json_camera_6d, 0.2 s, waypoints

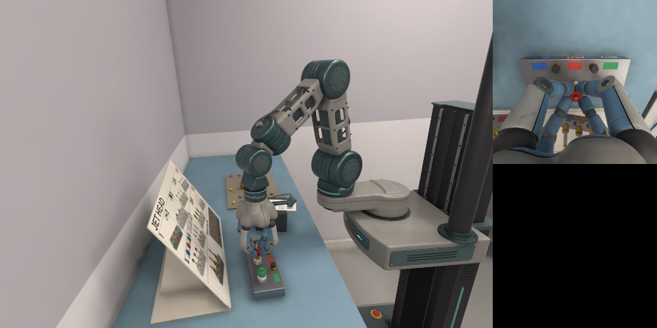R 33 235 758, 6 94 35, -61 31 -73, 17, tips 0 -14 157, 16 0 157, 0 22 157, -19 0 156. Base. Camera 568, -6 -93 -35
{"arm": {"position": [0.033, 0.235, 0.758], "rotation": [0.791, 0.168, -0.588, -0.609, 0.309, -0.731], "gripper": 0.017, "thumb": [0.000, -0.014, 0.157], "index": [0.016, 0.000, 0.157], "middle": [0.000, 0.022, 0.157], "ring": [-0.019, 0.000, 0.156]}, "base": [0.000, 0.000, 0.000]}

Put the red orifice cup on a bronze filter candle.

{"arm": {"position": [0.033, 0.237, 0.761], "rotation": [0.790, 0.168, -0.589, -0.610, 0.309, -0.730], "gripper": 0.001, "thumb": [0.000, -0.009, 0.154], "index": [0.009, 0.002, 0.153], "middle": [-0.001, 0.009, 0.151], "ring": [-0.012, 0.002, 0.153]}, "base": [0.000, 0.000, 0.000]}
